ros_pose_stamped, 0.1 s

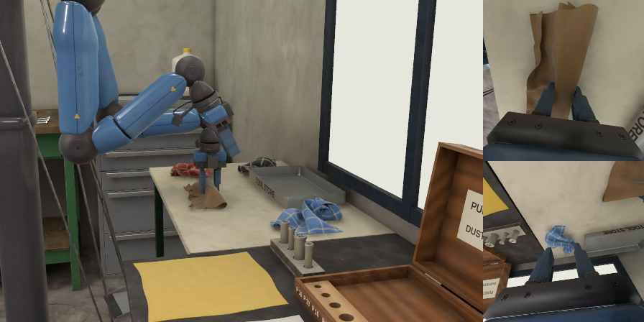R 429 -240 1013, 47 0 -88, 0 100 0, 40. L 437 44 826, -1 0 -100, 100 -3 -1, 34. Base. Camera 80 -1522 1289, 27 93 -23, 96 -28 1
right_pose: {position: {x: 0.4290, y: -0.2395, z: 1.0132}, orientation: {x: -0.001, y: 0.970, z: 0.001, w: 0.242}}
right_gripper: {position: 0.0400}
left_pose: {position: {x: 0.4370, y: 0.0443, z: 0.8257}, orientation: {x: -0.716, y: -0.698, z: 0.000, w: 0.003}}
left_gripper: {position: 0.0343}
base: {forward: 0.0000, left: 0.0000, turn_left: 0.000}

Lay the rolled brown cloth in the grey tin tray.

right_pose: {position: {x: 0.4282, y: -0.2397, z: 1.0136}, orientation: {x: -0.001, y: 0.970, z: 0.001, w: 0.242}}
left_pose: {position: {x: 0.4374, y: 0.0431, z: 0.8494}, orientation: {x: -0.716, y: -0.698, z: -0.001, w: 0.001}}
left_gripper: {position: 0.0245}
base: {forward: 0.0001, left: 0.0000, turn_left: 0.000}
